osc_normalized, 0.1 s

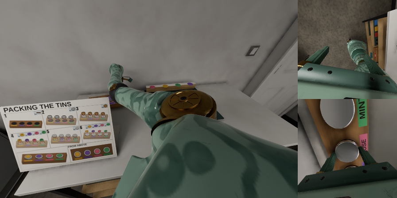R 506 -600 63, 1 0 -100, -61 79 -1, 71. L 360 310 330, 0 0 -100, 0 -100 0, 110. Base. Head -70 39. Camera 84 -80 537, 27 -73 -63, -94 -34 0

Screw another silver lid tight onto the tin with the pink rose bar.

[0.003, -0.001, -0.006, 0.000, 0.000, 0.000, -0.56, 0.000, 0.000, 0.000, 0.000, 0.000, 0.000, -1.00, 0.000, 0.000, 0.000, 0.000, 0.000]
